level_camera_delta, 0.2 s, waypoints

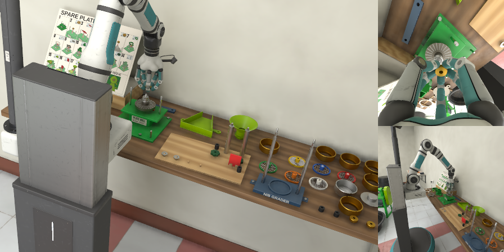R -46 942 1765, 1 100 0, -60 0 -80, 21, tips 0 -18 146, 18 -6 146, 11 15 146, -12 16 146, -17 -6 146. Base. Camera 1119, 7 53 84, 99 -13 0

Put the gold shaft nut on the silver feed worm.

R491515508501492501485t500509496i486505492m492486492r508486492l512506493
